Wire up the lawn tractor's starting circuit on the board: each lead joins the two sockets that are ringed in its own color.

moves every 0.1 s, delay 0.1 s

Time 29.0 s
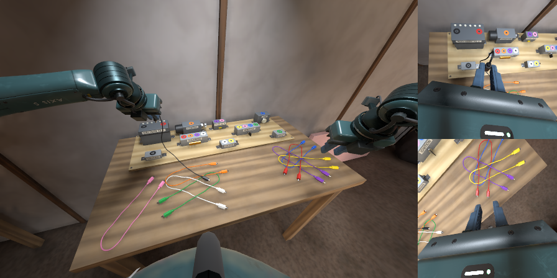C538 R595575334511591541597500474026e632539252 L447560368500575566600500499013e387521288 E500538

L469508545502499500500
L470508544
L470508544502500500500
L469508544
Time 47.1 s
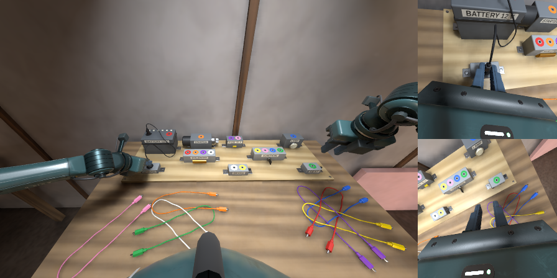C538 R595574334511591541597500474026e632539252 L434608355518572567597499474013e372546270 E500538

L500505500
L500506500
L500507499e500499501
L499509499e502500503
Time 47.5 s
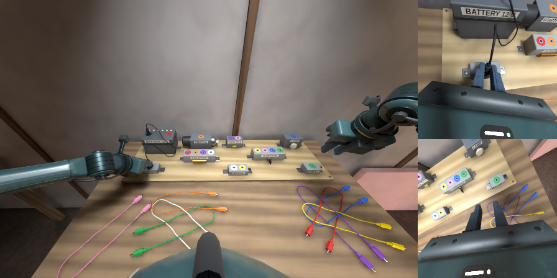C538 R595574334511591541597500474026e632539252 L434609356519571567597499474013e372546270 E500538

L500511499
L500513499
L500514498
L500516498
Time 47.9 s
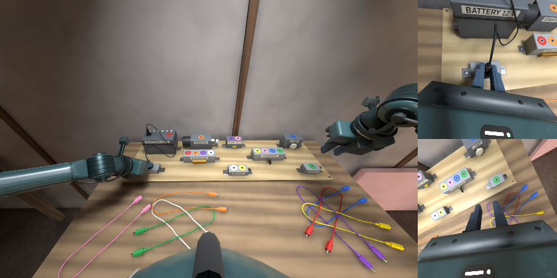C537 R595575334511591541597500474026e632539252 L434611356518570569597500474013e372547271 E500538

L500518498
L500517498
L500519497
L500521497
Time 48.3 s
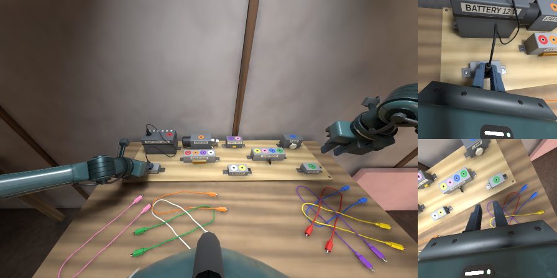C537 R595575334511591541597500474026e632539253 L434612356519569569597500474013e372548271 E500538

L499502502499500500500
hold
L500502502499500500500
hold
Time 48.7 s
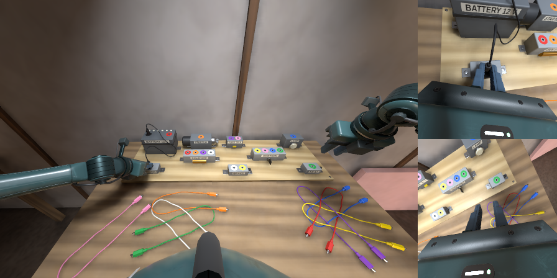C538 R595575334511591541597500474026e632539252 L434612355519570569597500474013e372547270 E500538

hold
hold
L500500501
L500498501
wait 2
